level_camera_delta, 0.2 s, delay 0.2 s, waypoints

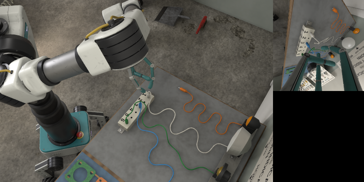R -3 810 533, 36 74 -58, 57 -66 -49, 46, tips 0 53 154, 15 9 199, -15 9 200. Base. Camera 935, -4 84 54, 100 5 0

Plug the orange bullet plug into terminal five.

R580480520526499542501t500500501i501499500m500499500 B500500500
